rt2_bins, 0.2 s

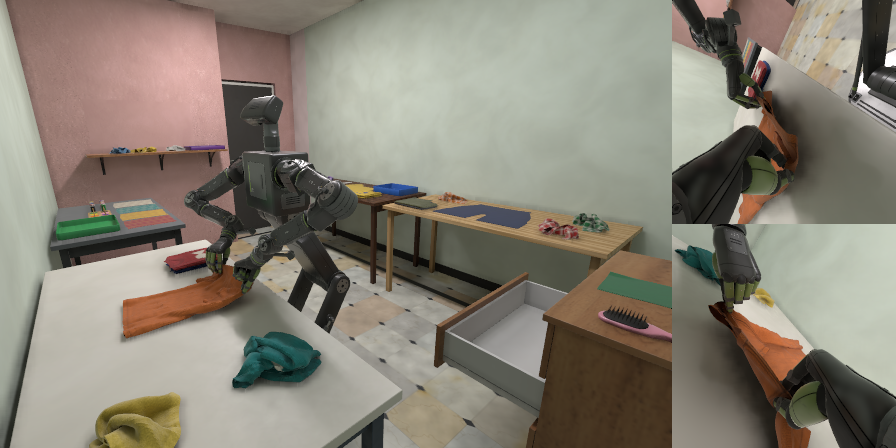R 286 -14 840, 26 20 -94, 73 60 33, 0, tips 15 38 123, 21 49 125, 3 45 124, -13 47 122, -28 49 110. L 271 211 841, 41 0 -91, 1 100 0, 0, tips 15 -41 125, 16 -56 127, 6 -45 63, -10 -43 56, -22 -42 51. Base. Camera 634 1254 1370, -57 -77 -27, -80 60 -2

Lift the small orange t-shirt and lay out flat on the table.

0 117 134 117 123 133 131 255 128 128 128 128 128 128 128 128 128 128 128 128 128 128 128 117 135 117 129 131 128 255 128 128 128 128 128 128 128 128 128 128 128 128 128 128 128 128 128 128
